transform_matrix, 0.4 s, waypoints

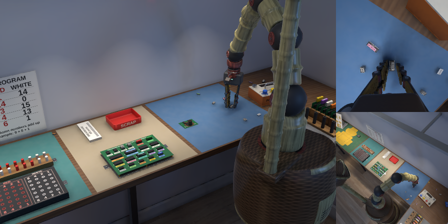R 488 -321 23, 0 0 -100, -96 -29 0, 27. Base. Camera -520 1213 990, 60 -63 -49, -73 -69 -1
matrix: 0.286 -0.958 -0.001 0.488 -0.958 -0.286 0.005 -0.321 -0.005 -0.001 -1.000 0.023; gripper: 0.027
base: 0.000 0.000 0.000

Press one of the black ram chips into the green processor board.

matrix: 0.286 -0.958 -0.001 0.488 -0.958 -0.286 0.005 -0.322 -0.005 -0.001 -1.000 0.023; gripper: 0.000
